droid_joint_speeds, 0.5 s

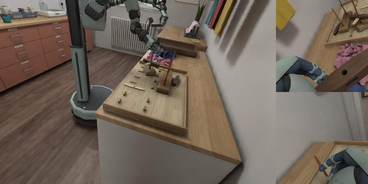R joints 148 20 -31 120 13 42 98, 487 -546 1029, 92 -11 -38, -18 -97 -16, 30, tips 13 9 105, 13 67 105, 6 36 62, -8 34 55. L joints 118 3 20 42 -39 -60 -18, 617 23 1073, -17 -9 -98, -44 90 0, 18, tips 12 -23 105, 19 -54 106, 6 -54 105, -9 -36 47. Torso joints 710. Base. Camera 236 -1305 1255, 16 81 -57, 99 -11 12

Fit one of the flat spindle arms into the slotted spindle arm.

[0.16, -0.40, 0.36, -0.07, 0.24, -1.16, 0.14, 0.67, -0.001, 0.001, 0.000, 0.000, -0.003, 0.000, 0.000, 0.002, 0.000, 0.000, 0.000, 0.000, 0.00, 0.00, 0.00, 0.00, 0.00, 0.00, 0.00, 0.97, 0.000, 0.000, 0.000, 0.000, 0.000, 0.000, 0.000, 0.000, 0.000, 0.000, 0.000, 0.000, 0.000, 0.000, 0.000, 0.000]
